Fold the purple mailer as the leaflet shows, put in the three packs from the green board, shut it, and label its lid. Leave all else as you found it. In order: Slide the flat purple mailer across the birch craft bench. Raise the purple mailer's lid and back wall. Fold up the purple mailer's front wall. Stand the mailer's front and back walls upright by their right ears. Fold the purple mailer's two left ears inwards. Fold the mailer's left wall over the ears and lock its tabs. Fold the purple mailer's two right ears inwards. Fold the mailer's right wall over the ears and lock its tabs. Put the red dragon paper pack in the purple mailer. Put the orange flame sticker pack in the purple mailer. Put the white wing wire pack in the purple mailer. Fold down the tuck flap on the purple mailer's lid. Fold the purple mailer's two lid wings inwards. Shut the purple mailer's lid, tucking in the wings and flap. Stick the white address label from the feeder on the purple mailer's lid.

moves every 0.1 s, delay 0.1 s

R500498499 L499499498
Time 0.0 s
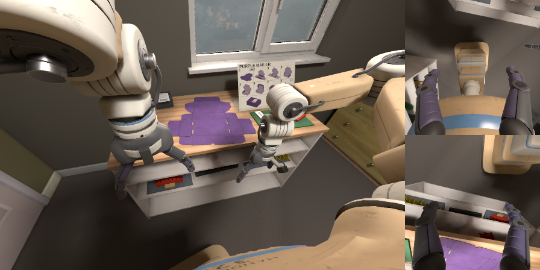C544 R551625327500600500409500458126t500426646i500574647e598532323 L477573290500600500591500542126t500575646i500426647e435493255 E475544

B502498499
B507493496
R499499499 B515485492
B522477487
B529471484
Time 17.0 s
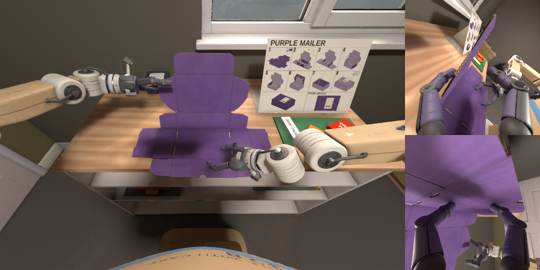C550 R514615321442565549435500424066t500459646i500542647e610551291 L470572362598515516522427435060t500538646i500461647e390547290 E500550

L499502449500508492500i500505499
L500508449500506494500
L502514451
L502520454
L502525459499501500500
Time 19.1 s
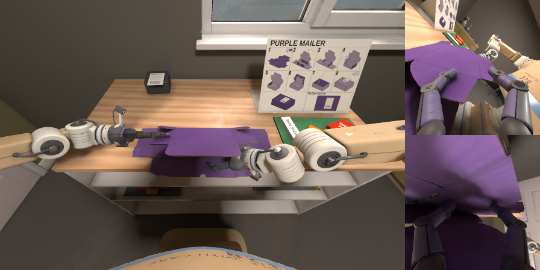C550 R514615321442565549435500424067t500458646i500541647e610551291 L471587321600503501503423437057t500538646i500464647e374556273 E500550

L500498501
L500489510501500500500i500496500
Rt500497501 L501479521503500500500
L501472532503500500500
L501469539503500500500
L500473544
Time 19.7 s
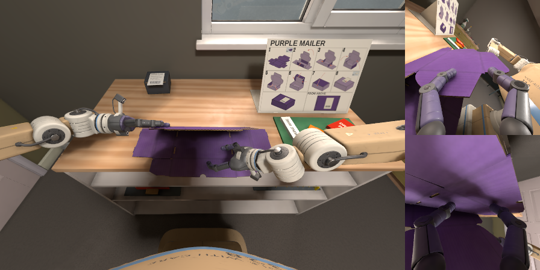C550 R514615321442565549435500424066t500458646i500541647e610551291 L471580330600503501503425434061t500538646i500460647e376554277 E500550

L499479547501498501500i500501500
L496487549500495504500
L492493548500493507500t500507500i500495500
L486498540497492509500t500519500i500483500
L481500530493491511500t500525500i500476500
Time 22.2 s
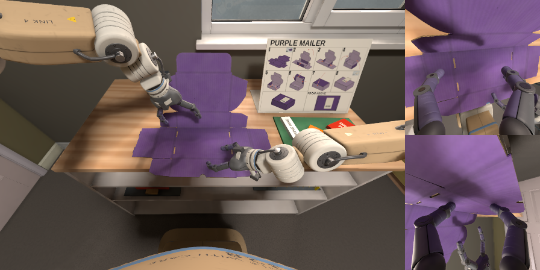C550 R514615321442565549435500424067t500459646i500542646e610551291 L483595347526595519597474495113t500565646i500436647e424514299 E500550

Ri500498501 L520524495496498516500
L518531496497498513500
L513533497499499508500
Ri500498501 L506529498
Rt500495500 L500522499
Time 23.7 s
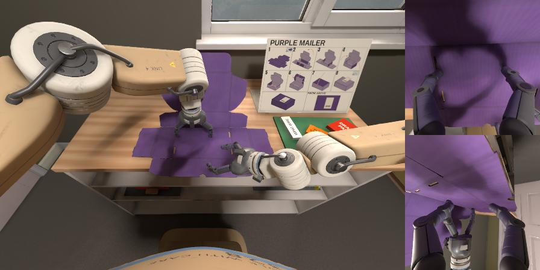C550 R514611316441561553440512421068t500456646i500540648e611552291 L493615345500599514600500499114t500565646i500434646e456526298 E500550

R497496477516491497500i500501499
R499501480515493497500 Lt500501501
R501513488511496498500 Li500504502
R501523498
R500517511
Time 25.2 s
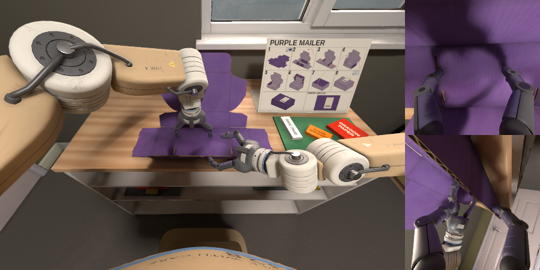C550 R514600321440551561450535421071t500458646i500546647e614553288 L492615345500599514600500499113t500565646i500435647e455526298 E500550

R501504529497509501500i500491500
R501509526498507500500i500491500e490498507
R501510519499506500500i500490500
R501507511 Lt500499501
R500503505i500490500
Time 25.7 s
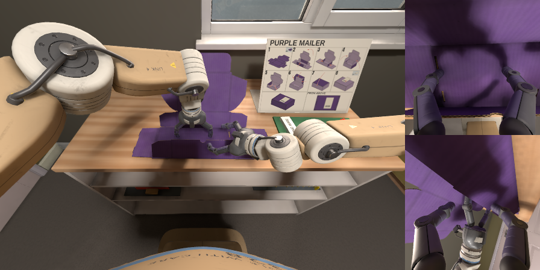C550 R515602335447553566440531426070t500458646i500544647e609550292 L492615345500599514600501499114t500566645i500435646e456527298 E500550

R500501503500501499500i500490500
hold
Ri500489500 Lt500499501i500505502
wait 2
Ri500489500
Ri500488500
Lt500498502
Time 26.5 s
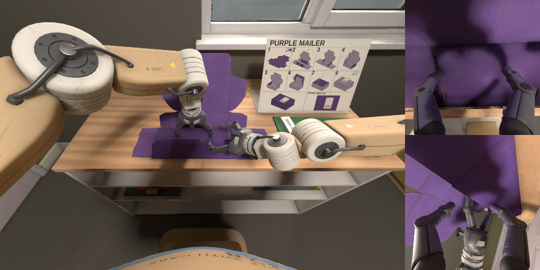C550 R515603335447554565439530426069t500458646i500543647e609550293 L492615345500599514600500499113t500566646i500435646e456527299 E500550

hold
R501499501i500488499 Lt500498501
R500492493502499499500
R499486481503495499500
R498488469503491499500
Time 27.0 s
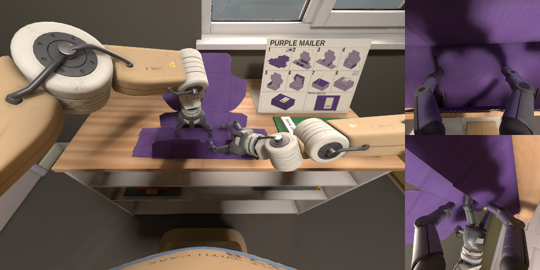C550 R515601333446553565441531425062t500458646i500536646e610549292 L492615345500599514600500499113t500565646i500435647e456527298 E500550

R498492464503489499500i500497500
R502491469499487499500i500500501
R507487480494486498500i500502501
R513485491490485497500i500506500 Li500506502
R519485498489486496500i500507500e518465484
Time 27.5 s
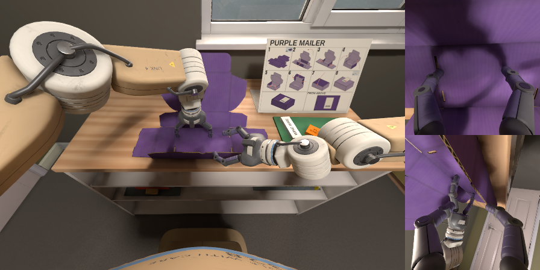C550 R516596319434556551459530414059t500458646i500534647e617545287 L492615345500599514600500499113t500565646i500435647e456526298 E500550

R527485507489486495500i500507500e519470482
R533486514489486495500e515476482
R537488519489487495500 L499509499503500500500t500498500
R538492521489488496500 L499509498506500500500
R536503521491490496500 L498509498508501500500i500507502
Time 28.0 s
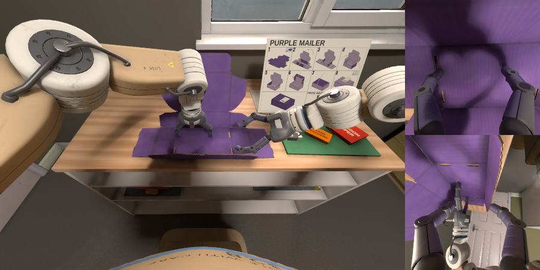C550 R532590325430568522483514402067t500458646i500541647e626531279 L492615345500599517600500499113t500565646i500435646e455526299 E500550

R536513521492492497500 L498509498508501500500
R536520521494494497500 L498509498508500500500
R535523520495495497500 L499509499508501500500i500507502
R530521518496496497500 L499509499508501500500
R523516514497497497500 L499509499508501500500
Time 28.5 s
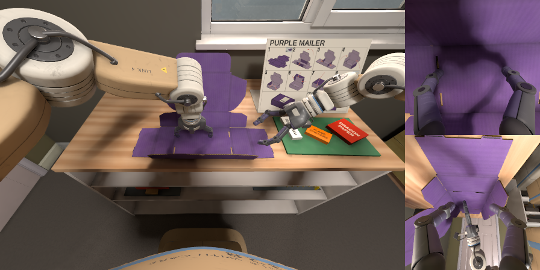C550 R552598335432573504497502400067t500458646i500541647e623531281 L492615345500595532600500499114t500565645i500435646e450524300 E500550

R513509508498498498500 Lt500498502i500508502
R504503503
L498509500500500500500
hold
Li500508502
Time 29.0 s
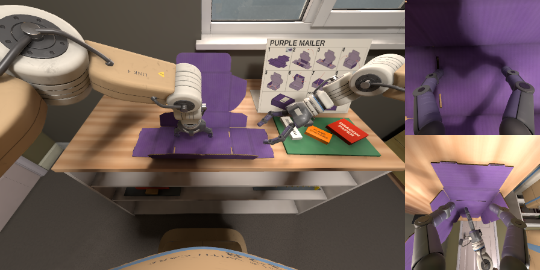C550 R557602338433574500499500400067t500458646i500541647e620532285 L492615345501593538600500499114t500565646i500435646e449523300 E500550

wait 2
Li500509502
Lt500497500
R499499500
hold
Li500509503
hold
Rt500497500i500504500
Rt500481500i500519500 Lt500497502i500510503
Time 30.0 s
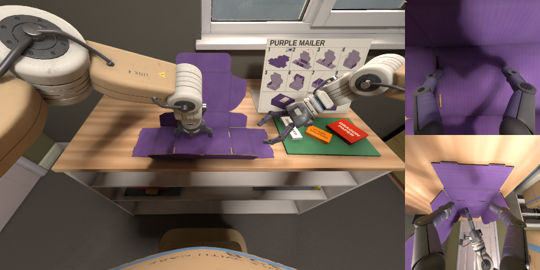C550 R557602338433574500499500400067t500458646i500541647e619531285 L492615345500593538600500499114t500565645i500435646e449523300 E500550

Rt500460494i500541494
Rt500453485i500550485
Rt500462481i500542482 L499509500
Rt500478486i500524486
Rt500490492
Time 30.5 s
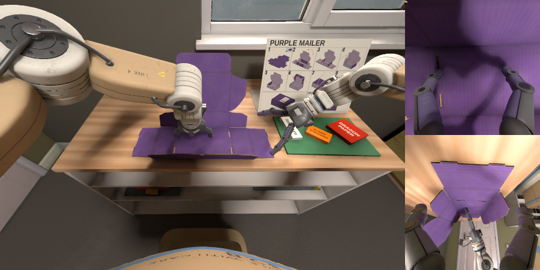C550 R557602338433574500499500400126t500407634i500596633e620531285 L492615345500593538600500499114t500565646i500435647e449523300 E500550

Rt500493494 Li500510503
Rt500499498 Lt500496501
R498501500i500501499 Li500511503
R495511503500497500500 Li500511502
R490523506499493501500
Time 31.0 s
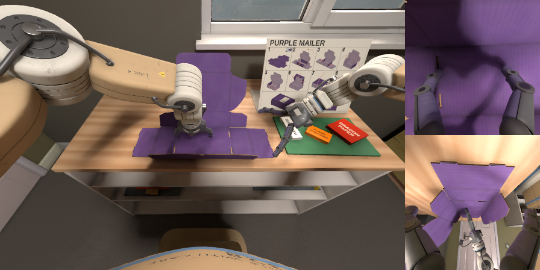C550 R556603339433574500500500400126t500398627i500602629e619532285 L492615345500593538600500499114t500565646i500435647e449523300 E500550

R488530507499492501500
R487529507499492501500
R485520504 Lt500496501
R481512501500498500500 Li500512503
R482504497502499500500
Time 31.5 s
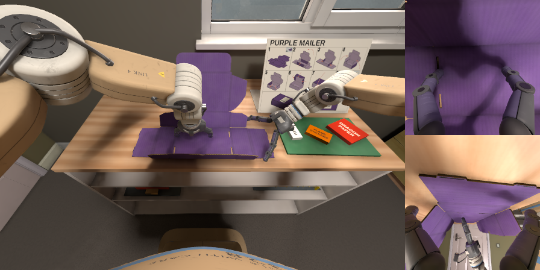C550 R550616341433573491512498401126t500399627i500602629e607539294 L492615344500593538600500499114t500565646i500435646e449523300 E500550

R486502492503500500500
R491499488504501500500
R494497486505501500500
R492497490504505500500 Lt500496501
R490498496501508500500 Li500513503
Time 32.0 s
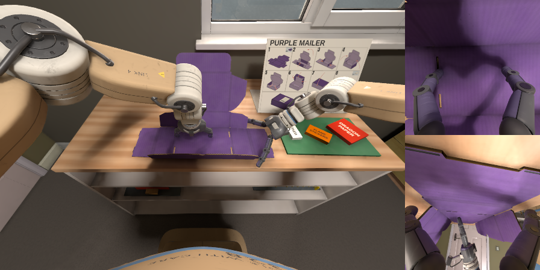C550 R544617337432574496510504401126t500398626i500602629e611540292 L492615345500593538600500499114t500565646i500435646e449523300 E500550

R488501501499508500500e501502499
R485502504497506500500
R482502505497503500500t500501500
R479502505497501500500 Li500514503
R478501503
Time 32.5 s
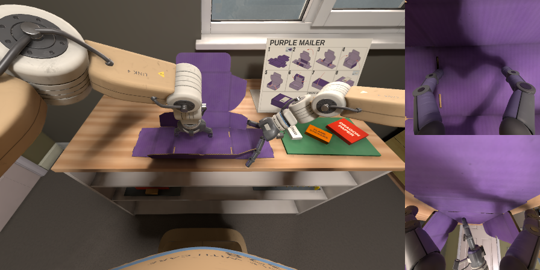C550 R538618339432573502499501400126t500399626i500602629e612542291 L492615345500593538600500499114t500565646i500435646e449523300 E500550

R477500501
R477499500i500501499
R479499500t500506505i500494503
R486497500500500501500i500494504
R494495500500500502500t500505505i500494503 Li500514503
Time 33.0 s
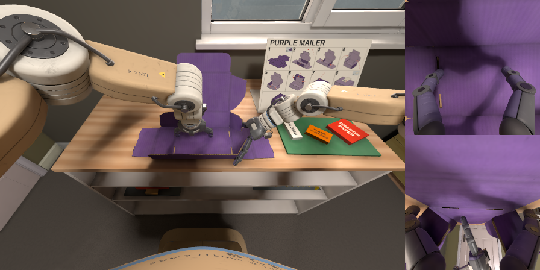C550 R527618339432573501499500400126t500402629i500598632e605543295 L492615345500593538600500499114t500565646i500435646e449523300 E500550

R498493499500500503500t500499499i500499500
R497492499500500504500t500503502i500492505 Lt500495502
R496490499500500504500t500508505i500487508 Li500515504
R496489500500500505500t500513507i500481510
R495486500501500510500t500511506i500484508
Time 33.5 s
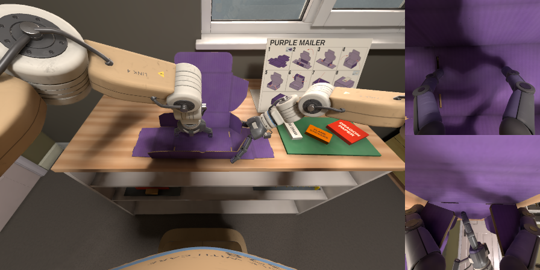C550 R527616339427569501499499400126t500407632i500590636e606545294 L492615344500593538600500499114t500565646i500435647e449523300 E500550

R494484500501500514500t500512507i500483507
R495484500500500516500i500487505 Lt500495501
R496484501500500516500t500506504i500490504 Li500515503
R496484500501500516500t500503503i500494503 Li500509502
R496485500501500515500t500501501i500498501 Lt500492502i500512502
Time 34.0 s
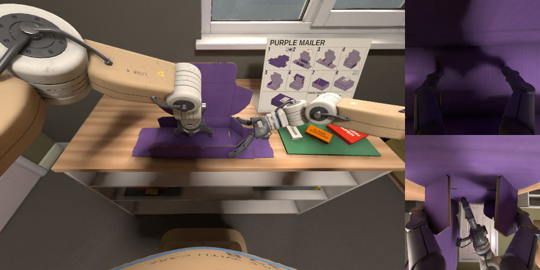C550 R525609339412548501499500400126t500415638i500581640e611550290 L492614345500593538600500500113t500565646i500435647e448523300 E500550

R496490500500500509500t500499500i500501500 Lt500489502i500517502
R497494500t500498499i500503499 Li500516503
Rt500498499i500503499 Lt500491502i500515503
Rt500498499i500503499 Lt500493501i500512502
R498499499 Lt500495501i500509502
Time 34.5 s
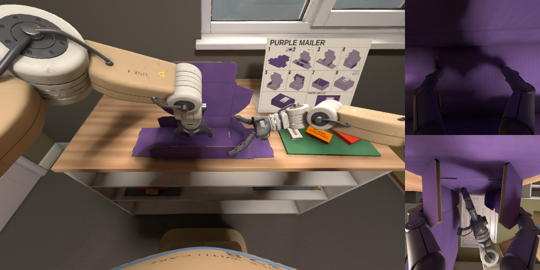C550 R524606339408538501498499400126t500410636i500587638e613554288 L492615345500593538600500500114t500564646i500434646e449523300 E500550

R498501499i500501499 Lt500496501i500507502
R498502499t500499500i500501500 Lt500497501i500506502
R498502499 Lt500498501i500505502
Rt500501500
R499501499t500501500 Lt500499501
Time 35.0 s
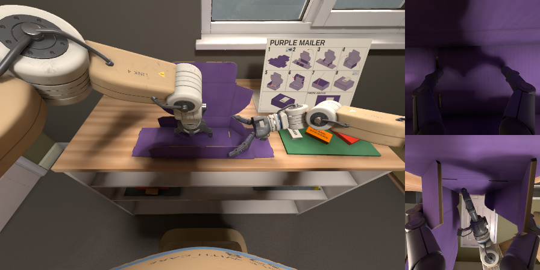C550 R524606339408538501498500400126t500407634i500591636e612555289 L492615345501593538600500499114t500565646i500434646e449523300 E500550

Li500504501
Ri500499500
Li500503501
hold
Rt500502502i500496502 L497500498
Rt500504503i500494504 L496487496499499501500
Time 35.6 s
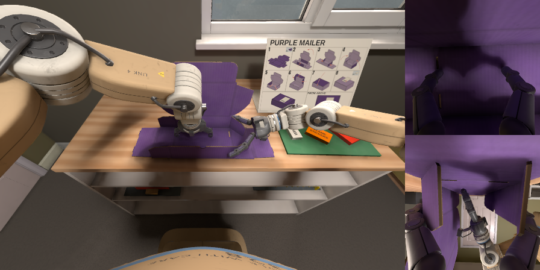C550 R524607339408538501499499400126t500408634i500590636e612555289 L493615345501593538600499499114t500565646i500434646e449523300 E500550

Ri500494503 L493476494497495500500
R499498497501500501500t500503502i500495503 L489471492494490498500t500501500i500499500
Rt500503502i500495503 L485474492492486498500i500499500
Rt500502501i500497502 L484477494491484498500
Rt500501501i500499501 L484478494491483498500
